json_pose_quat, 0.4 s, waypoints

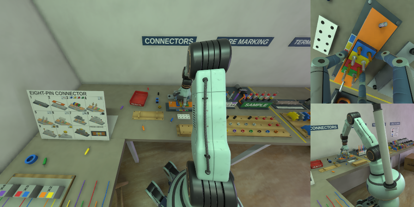R 302 -402 38, -3 2 -100, 69 -72 -3, 71, tips 0 -47 147, 36 21 147, -36 21 146. Base. Head -45 45. Camera 39 153 609, 50 -50 -71, -70 -71 0
{"arm": {"position": [0.302, -0.402, 0.038], "rotation": [0.012, -0.927, -0.375, 0.009], "gripper": 0.071, "thumb": [0.000, -0.047, 0.147], "index": [0.036, 0.021, 0.147], "middle": [-0.036, 0.021, 0.146]}, "base": [0.000, 0.000, 0.000], "head": [-0.779, 0.788]}

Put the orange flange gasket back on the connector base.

{"arm": {"position": [0.302, -0.402, 0.036], "thumb": [0.000, -0.048, 0.147], "index": [0.037, 0.022, 0.146], "middle": [-0.037, 0.022, 0.146]}}
